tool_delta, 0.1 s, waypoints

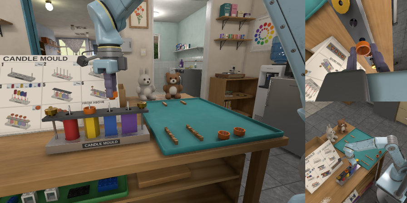R -116 78 429, 0 100 0, -2 0 -100, 31. Base. Camera 232, 0 25 97, 100 1 0

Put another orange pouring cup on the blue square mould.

R499500501499501500494 B500500500
